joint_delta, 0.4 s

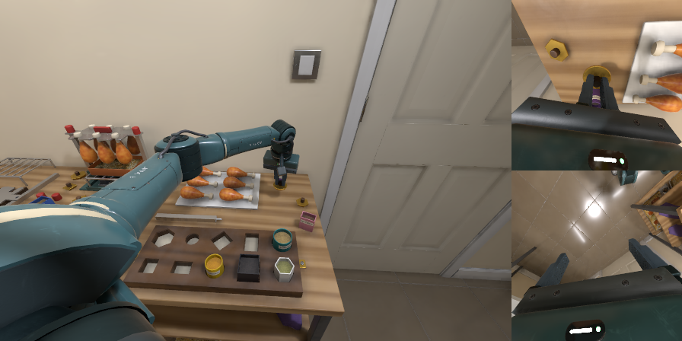R joints 143 81 -111 111 -70 116 -146, 330 -399 330, 0 0 -100, 0 100 0, 110. L joints 79 34 -83 56 -104 78 -142, 633 304 75, 16 4 -99, -27 96 0, 13. Torso joints 337. Base. Head 34 34. Camera 102 50 523, 68 46 -57, 56 -83 0

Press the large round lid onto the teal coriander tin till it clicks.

L515596501772495564670487
